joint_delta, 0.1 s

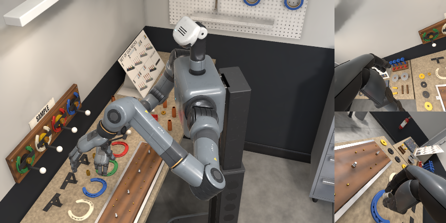R joints 17 25 -44 105 38 -61 -24, 492 0 966, 11 -3 -99, 31 95 1, 11, tips 17 32 123, 25 60 124, 6 59 126, -13 41 57. L joints 14 85 27 123 86 -96 34, 473 381 1430, 0 0 -100, -100 0 0, 96, tips 17 13 122, 29 -106 123, 6 -107 125, -18 -107 121. Torso joints 856. Base. Camera 333 1279 2318, -9 -77 -63, -99 14 -3

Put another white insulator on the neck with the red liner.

R423552542591456489562489t501513496i500495498m500492496r500501499 L500500501501500500500500
